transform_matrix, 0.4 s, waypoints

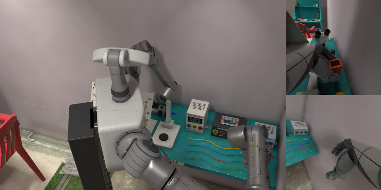R 584 -120 309, 0 0 -100, 100 0 0, 69, tips 12 8 134, 26 94 136, 7 94 135, -11 44 71. L 288 712 51, 22 54 -81, 93 -38 0, 46, tips 13 -19 134, 26 -82 136, 7 -82 135, -11 -43 71. Base. Camera 47 -861 1362, 8 78 -62, 99 -16 -7
right matrix: -0.004 1.000 0.004 0.584 1.000 0.004 -0.001 -0.120 -0.001 0.004 -1.000 0.309; gripper: 0.069; thumb: 0.012 0.008 0.134; index: 0.026 0.094 0.136; middle: 0.007 0.094 0.135; ring: -0.011 0.044 0.071
left matrix: 0.306 0.926 0.222 0.288 0.752 -0.378 0.540 0.712 0.584 0.002 -0.812 0.051; gripper: 0.046; thumb: 0.013 -0.019 0.134; index: 0.026 -0.082 0.136; middle: 0.007 -0.082 0.135; ring: -0.011 -0.043 0.071
base: 0.000 0.000 0.000

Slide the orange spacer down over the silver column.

right matrix: -0.009 1.000 0.001 0.584 1.000 0.009 0.005 -0.121 0.005 0.001 -1.000 0.309; thumb: 0.012 0.009 0.134; index: 0.026 0.093 0.136; middle: 0.007 0.095 0.135
left matrix: 0.301 0.929 0.217 0.288 0.760 -0.371 0.534 0.712 0.577 0.004 -0.817 0.044; gripper: 0.032; thumb: 0.015 -0.026 0.134; index: 0.026 -0.071 0.136; middle: 0.007 -0.074 0.135
